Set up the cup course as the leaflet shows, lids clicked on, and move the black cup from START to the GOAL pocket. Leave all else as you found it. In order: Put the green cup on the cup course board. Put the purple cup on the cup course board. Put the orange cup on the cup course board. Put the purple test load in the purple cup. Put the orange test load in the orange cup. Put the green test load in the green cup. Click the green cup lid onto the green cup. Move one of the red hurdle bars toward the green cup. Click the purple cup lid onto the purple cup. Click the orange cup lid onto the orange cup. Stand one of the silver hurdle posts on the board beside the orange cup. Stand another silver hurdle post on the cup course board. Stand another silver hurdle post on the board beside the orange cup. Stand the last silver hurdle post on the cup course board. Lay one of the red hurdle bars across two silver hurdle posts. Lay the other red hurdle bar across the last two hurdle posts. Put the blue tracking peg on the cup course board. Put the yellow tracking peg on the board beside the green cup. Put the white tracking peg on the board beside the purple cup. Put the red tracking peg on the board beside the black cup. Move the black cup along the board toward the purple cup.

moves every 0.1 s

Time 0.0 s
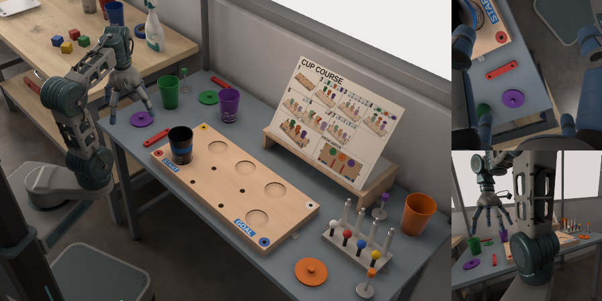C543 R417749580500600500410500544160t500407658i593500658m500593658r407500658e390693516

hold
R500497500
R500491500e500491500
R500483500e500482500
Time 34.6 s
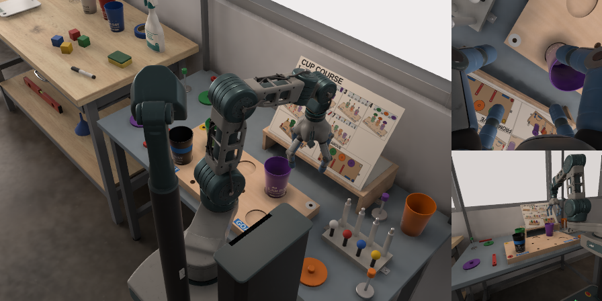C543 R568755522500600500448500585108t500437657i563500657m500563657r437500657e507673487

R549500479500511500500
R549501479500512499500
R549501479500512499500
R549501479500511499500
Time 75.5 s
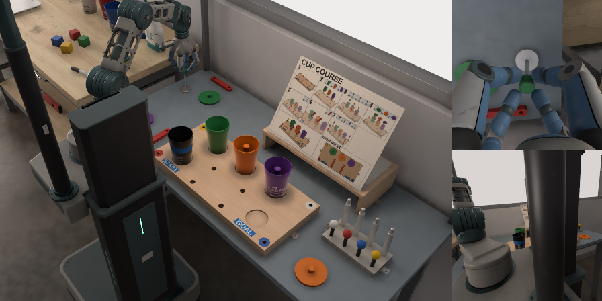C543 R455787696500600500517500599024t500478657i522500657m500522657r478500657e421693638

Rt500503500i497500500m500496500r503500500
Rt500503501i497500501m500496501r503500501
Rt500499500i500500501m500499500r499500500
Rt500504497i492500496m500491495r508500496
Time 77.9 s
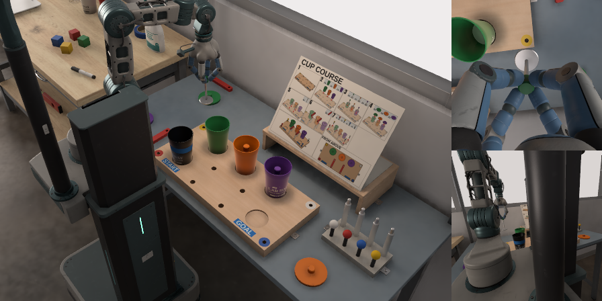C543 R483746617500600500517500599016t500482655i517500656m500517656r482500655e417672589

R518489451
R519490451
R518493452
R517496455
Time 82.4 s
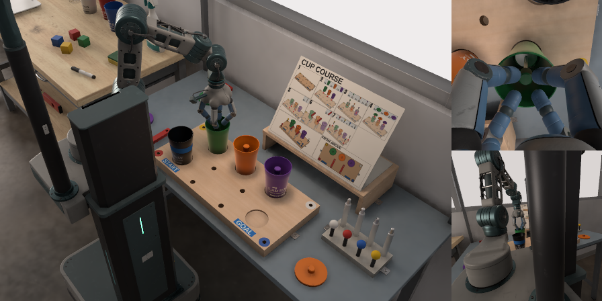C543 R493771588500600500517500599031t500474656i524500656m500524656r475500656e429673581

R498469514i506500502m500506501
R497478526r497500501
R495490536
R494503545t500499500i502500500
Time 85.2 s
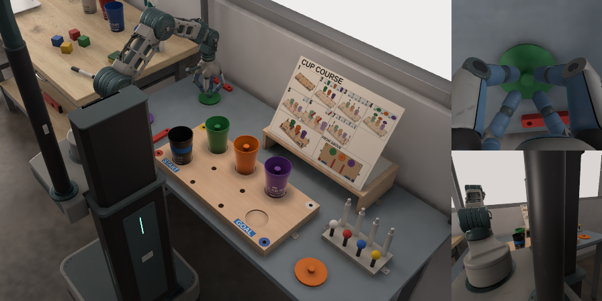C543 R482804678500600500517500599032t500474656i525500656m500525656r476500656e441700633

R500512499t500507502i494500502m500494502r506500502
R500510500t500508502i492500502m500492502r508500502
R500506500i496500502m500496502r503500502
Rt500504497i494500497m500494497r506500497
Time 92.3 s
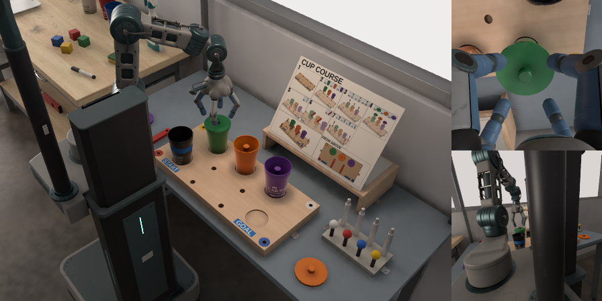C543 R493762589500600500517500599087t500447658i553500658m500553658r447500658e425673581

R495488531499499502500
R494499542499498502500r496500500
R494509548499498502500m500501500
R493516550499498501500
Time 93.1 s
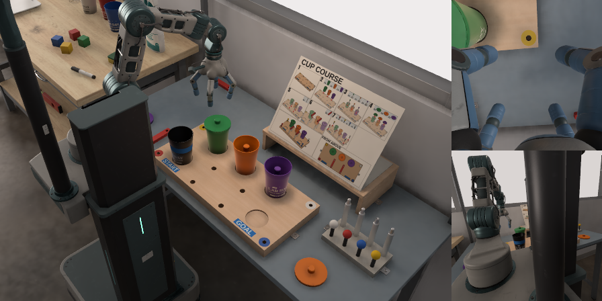C543 R488769627496600496512505599105t500438658i562500658m500562658r438500658e431676599

R492521549499498502500
R492521549
R493521550500498501500
R493521549500497501500
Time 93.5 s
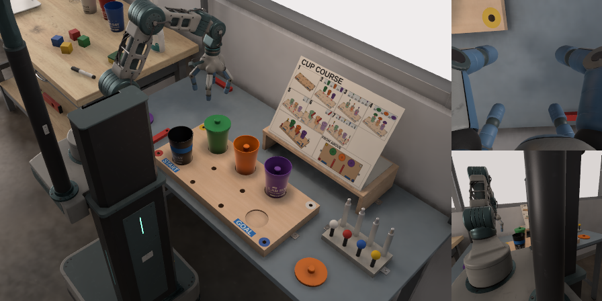C543 R485778648494600494510507599105t500438658i562500658m500562658r438500658e437683612

R493521549499498501500
R493521549499498501500
R492522550500498501500
R493521549500498501500
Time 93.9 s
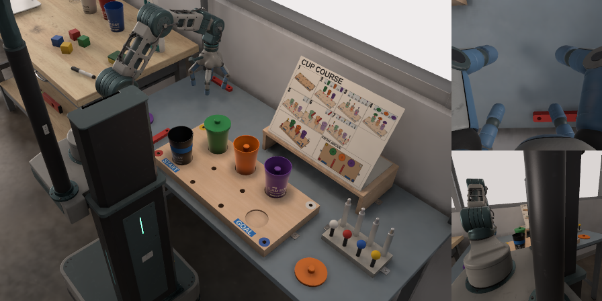C543 R482787669492599491506509599105t500438658i562500658m500562658r438500658e441694627

R494520548500498501500
R494519544500498501500
R495515533
R497509521501499500500
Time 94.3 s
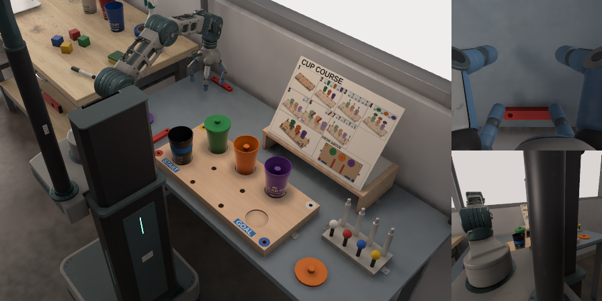C543 R479795687490599490504511599105t500438658i562500658m500562658r438500658e443710639

R500503510
hold
R501500500
R500500499
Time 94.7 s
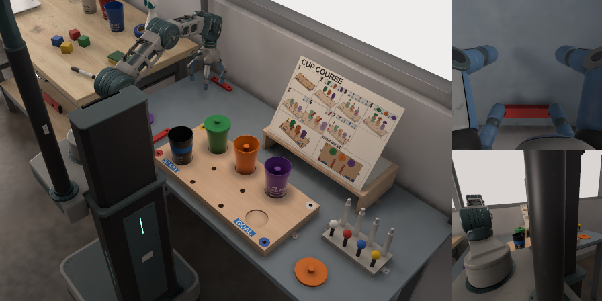C543 R479796689490599490503510599105t500438658i562500658m500562658r438500658e443713640

hold
hold
hold
Rt500495500i506500500m500505500r494500500
Rt500477499i523500499m500523499r477500499
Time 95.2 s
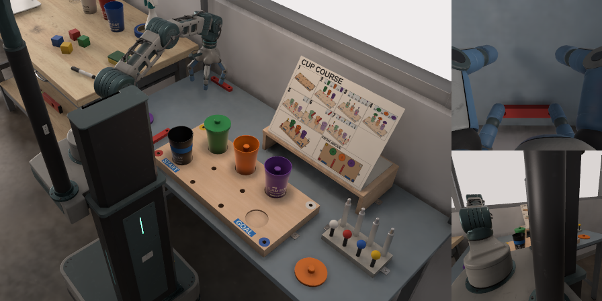C543 R479796689490599491503510599107t500437658i563500658m500563658r437500658e443713640

Rt500461493i540500493m500541493r460500493
Rt500453485i550500484m500551484r450500484
Rt500462482i539500483m500539482r461500483
Ri525500486m500524486r475500486
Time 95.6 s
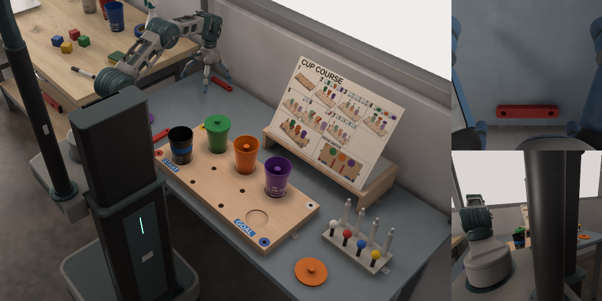C543 R479796689490599491503510599160t500387645i611500647m500611647r389500647e443713640

hold
hold
R502507502t500503502i499500501m500497502r502500501
R504514504t500502502m500497503r502500502
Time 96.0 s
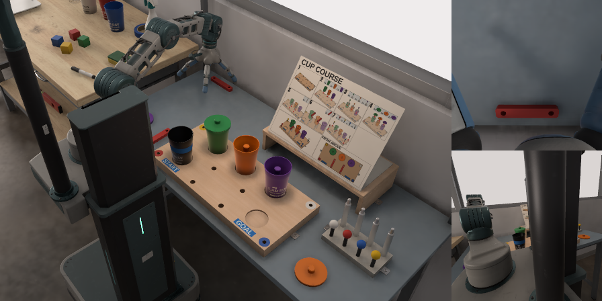C543 R479797689490599491503510599160t500380640i622500640m500621640r379500640e443714640

R504519505t500505504i492500506m500492506r508500506
R504518505t500501501i499500501m500499501r501500501
R504516503t500505503i493500504m500493504r507500504
R504514502t500509506i488500508m500487508r513500508
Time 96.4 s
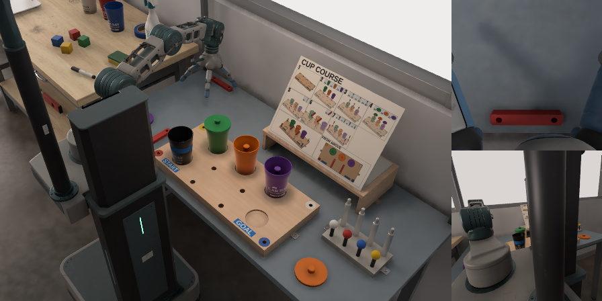C543 R481805691490599490503510599160t500384644i617500643m500616644r384500643e445722642

R502512502t500511506i484500509m500484509r516500509
R501509502t500496497i504500497m500505496r495500497
R500505501i509500493r490500493
R500502500m500513491r488500491
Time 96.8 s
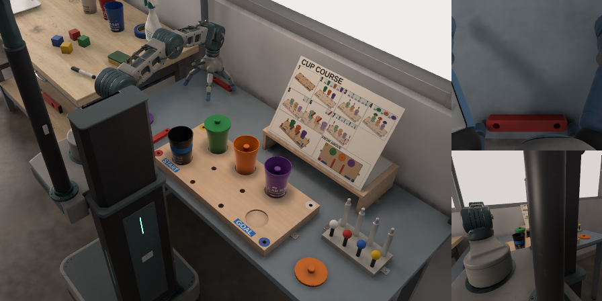C543 R482809692490599491503510599160t500386645i612500646m500612646r388500646e446725643

Rm500506496r495500496
Rt500505503i495500503m500495503r504500502
Rt500512508i488500509m500487509r513500509
Ri488500508m500488508
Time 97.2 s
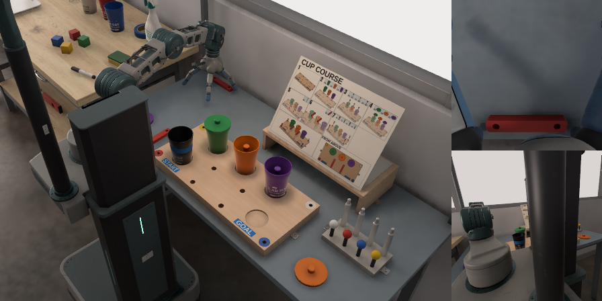C543 R482809692490599491503510599160t500388646i612500646m500612646r387500645e446725643

Rt500511507i490500507m500490507r511500507
Rt500506504i492500505m500494504r506500504
Rt500505503m500499500r501500500
Rt500504503i494500504r499500500
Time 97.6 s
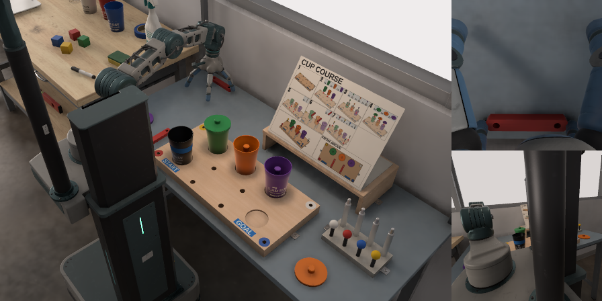C543 R482809692490599491503510599160t500399653i601500653m500605651r395500651e446725643

Rt500501500i498500501m500496502r503500501
Rt500503501i493500502m500490505r509500504
Rt500508503i486500505m500482509r517500508
Rt500513505i478500507m500474510r525500510
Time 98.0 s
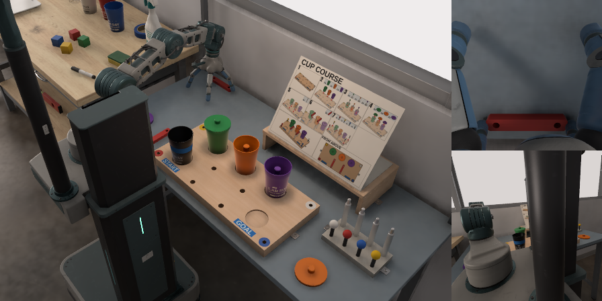C543 R482809692490599491503509599160t500403655i594500656m500604651r396500651e446725643

Rt500512504i481500506
Rt500495499i510500497m500493505r507500505
Rm500492505r508500505
Rm500490506r510500506
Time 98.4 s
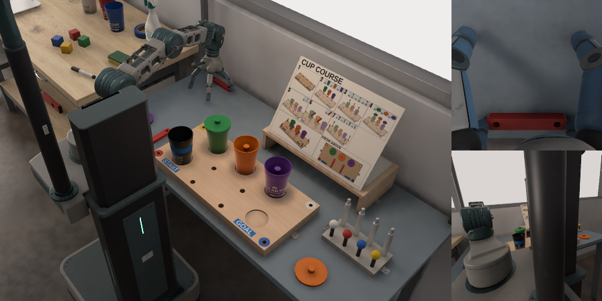C543 R482808692491599491503509600160t500406657i590500659m500604652r396500652e446724643

Ri507500497m500488506r512500506
Rm500487506r513500506
Rm500486506r515500506
R499498499m500485507r516500507
R498490498499501501500m500483507r517500508
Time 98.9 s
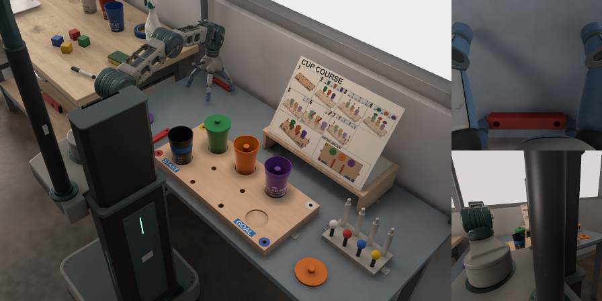C543 R482808692491599491503509600160t500403656i597500656m500603653r397500653e446724642

R494483492499503501500m500482508r518500508
R487482482500506500500m500481508r519500508
R479485472500509500500m500480508r520500508
R472490464500511500500m500479508r521500508e484449479
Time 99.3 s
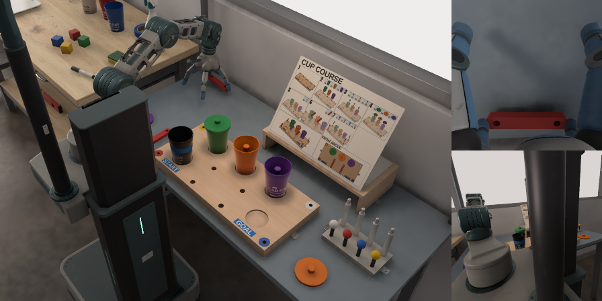C543 R477802685490599492512509599160t500403656i597500656m500603653r397500653e442709639

R469496460500512500500m500477508r523500508
R468500458499513500500m500476509
R467502458499513501500m500475509r525500509
R468503458499513501500m500474509r526500509
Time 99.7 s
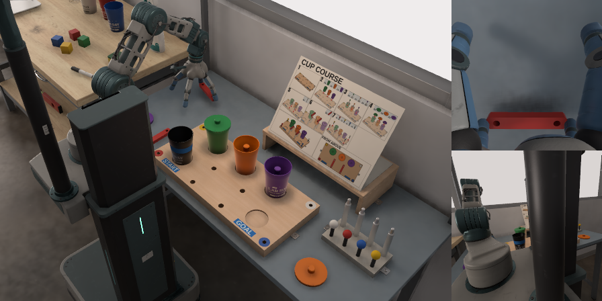C543 R463801669489599495530509595160t500403656i597500656m500602653r398500653e434692629

R469504458499513501500m500473509r527500509
R468505459499512501500m500472509r528500510
R471505464499511501500m500471510r529500510
R478505471499509501500m500470510r530500510
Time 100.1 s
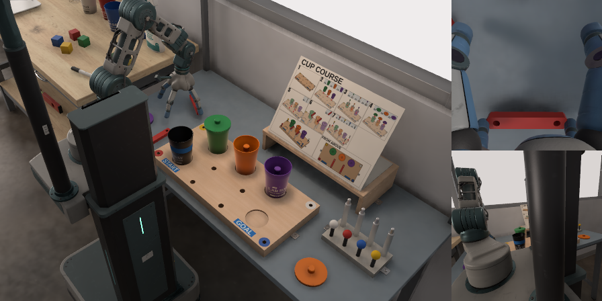C543 R450803652487599497547509588160t500403656i597500656m500602653r398500653e426683620

R485505479499506501500m500469510r532500510
R490505486499504500500m500468510
R494504492m500467511r534500511
R497501497500501500500m500466511r535500511
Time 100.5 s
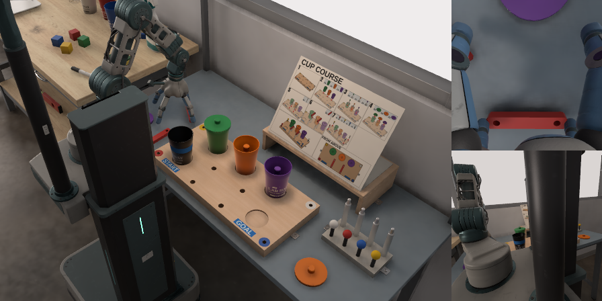C543 R445805645487599497553510584160t500403656i597500656m500602653r398500653e424682618

Rm500465511r536500511
Rm500463511r537500511
Rm500462511r538500511
R500501500m500461511r539500511
R501503499m500460511r540500511
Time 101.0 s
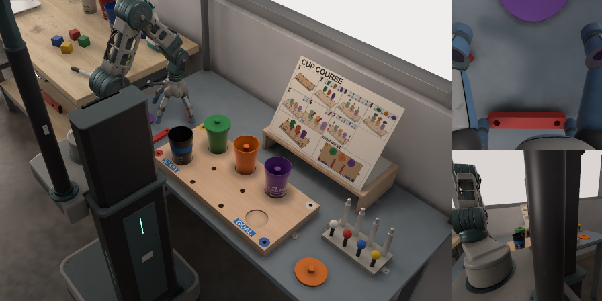C543 R445805645487599497553510584160t500403656i597500656m500602653r398500653e424682618

R501506499m500459511r541500511
R502507500m500458511r542500511
R501507500m500457511r543500511
R501504500m500456512
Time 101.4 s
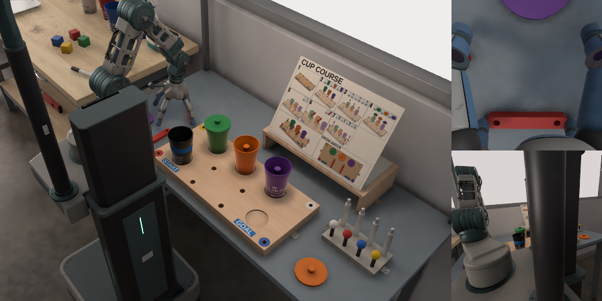C543 R445808645487599497553510584160t500403656i597500656m500602653r398500653e426683619

R500502500m500455512r545500512
Rm500454512r546500512
Rm500453512r547500512
Rm500452511r548500512
R500500500500500500500m500451511r549500512
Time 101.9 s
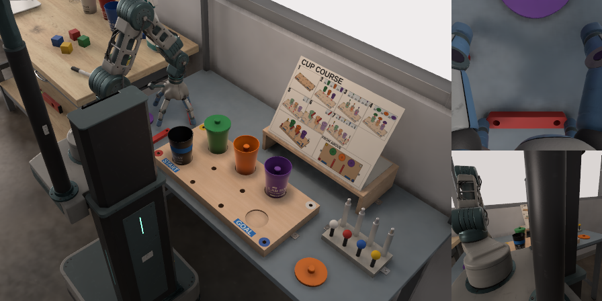C543 R446808645488599497553509584160t500403656i597500656m500601653r398500653e426683619

Rr550500511
Rm500450511r551500511
hold
Rt500491494i509500494m500460509r541500509
Rt500479485i522500485m500478506r523500506
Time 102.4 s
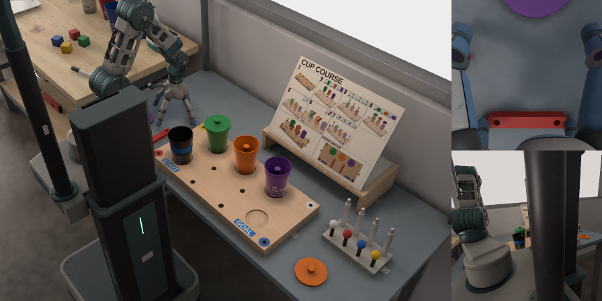C543 R446808645488599497553509584160t500401655i598500655m500602653r399500653e426683619

Rt500477484i524500484m500487504r514500504
Rm500490504r510500504
Rm500494503r506500503
Rm500498501r502500501
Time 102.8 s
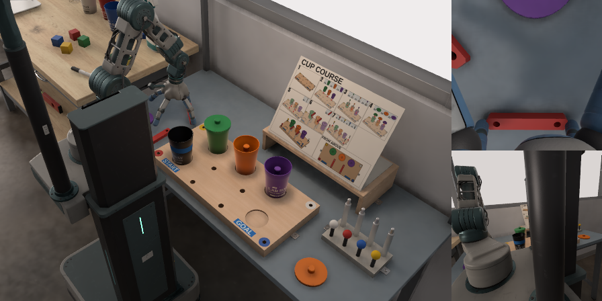C543 R446808645488599497553509584160t500380641i621500640m500603651r397500651e426683619

Rm500501499r499500499
Rm500505498r495500498
Rm500507496r492500496
Rm500510494r490500494
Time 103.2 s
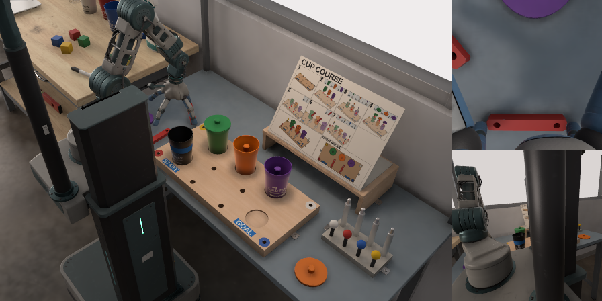C543 R446808645488599497553509584160t500380640i622500639m500608649r392500649e426683619

Rm500512492r488500492
Rm500510492r490500492
Rm500507494r493500494
hold
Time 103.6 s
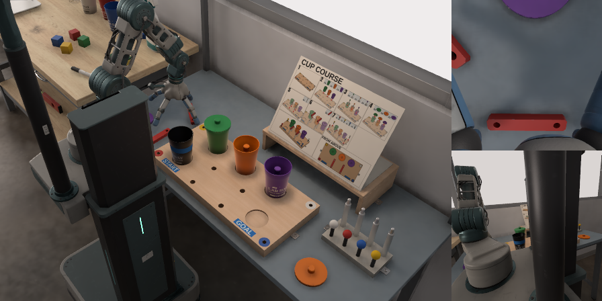C543 R446808645488599497553509584160t500380640i622500639m500620641r380500641e426683619

hold
R500493500500500501500r498500499
R500485500
R499477500501500497500
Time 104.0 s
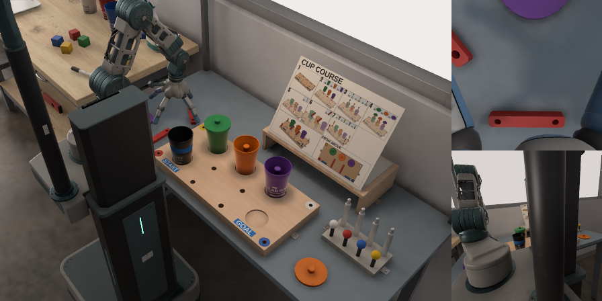C543 R446805645487599497553509584160t500380640i622500639m500620640r378500639e424681618

R499473499502500492500
R498476499502500491500
R499483500501500492500
R500492500
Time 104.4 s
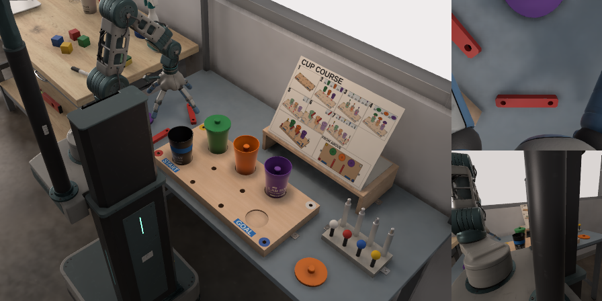C543 R446795645499600500554501584160t500380640i622500639m500620640r378500639e413676611

hold
R500499500
hold
hold
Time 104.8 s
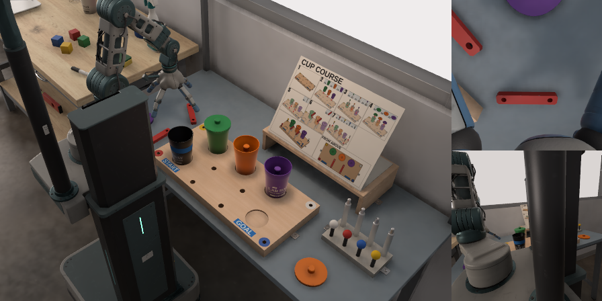C543 R445795645500600500554500584160t500380640i622500639m500620640r378500639e412676611

Rt500499500i499500501m500501500r502500501
Rt500506505i492500506m500494505r508500506
Rt500517512i482500513m500483512r518500513
Rt500524516i476500516m500476516r524500516
Rt500521512i478500513m500478513r522500513
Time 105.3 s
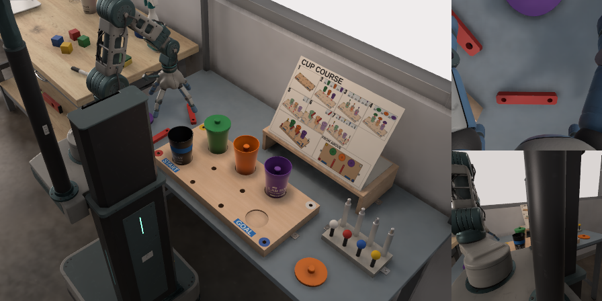C543 R445795645500600500554500584160t500394651i608500650m500608650r392500650e412676611

hold
Rt500505502
hold
hold
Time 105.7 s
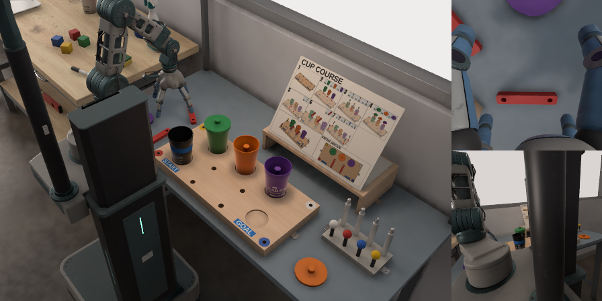C543 R445795645500600500554500584160t500406657i594500657m500594657r406500657e412676611

R493501499t500513500i487500500m500488500r512500500
R486502498m500488500r513500500
R482502497t500511500i488500500m500489500r512500500
R482502497t500511500i489500500m500489500r511500500
